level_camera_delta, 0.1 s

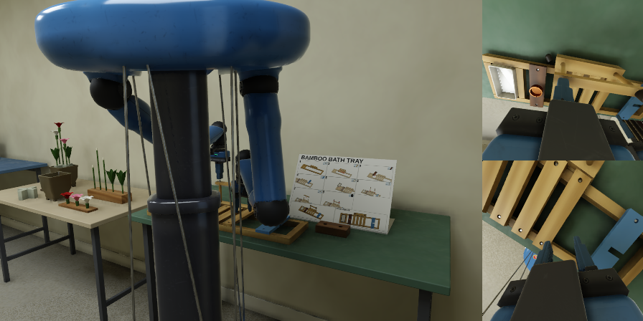R -3 412 1284, -7 94 34, 98 0 21, 44. L -110 337 1548, -1 100 1, 86 1 -51, 0. Base. Camera 1306, 0 17 99, 100 2 0

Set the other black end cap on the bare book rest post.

R500500500 L500490500500500500501 B500500500
